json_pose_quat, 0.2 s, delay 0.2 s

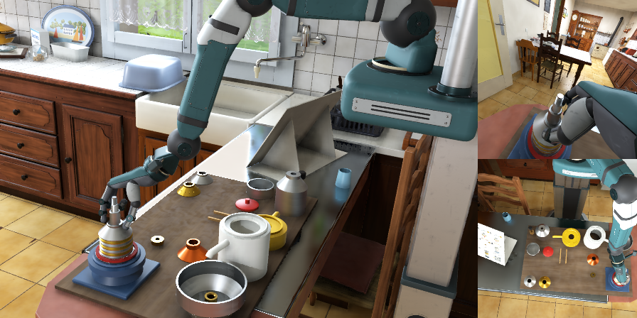R 581 348 157, 1 47 -88, 100 -2 0, 29, tips 15 16 124, 15 77 125, 6 43 74. Camera -49 1162 750, 35 -85 -39, -91 -40 6
{"arm": {"position": [0.581, 0.348, 0.157], "rotation": [0.169, -0.693, -0.679, -0.172], "gripper": 0.029, "thumb": [0.015, 0.016, 0.124], "index": [0.015, 0.077, 0.125], "middle": [0.006, 0.043, 0.074]}}

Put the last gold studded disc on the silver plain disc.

{"arm": {"position": [0.581, 0.348, 0.185], "gripper": 0.036, "thumb": [0.016, 0.011, 0.124], "index": [0.015, 0.082, 0.125]}}
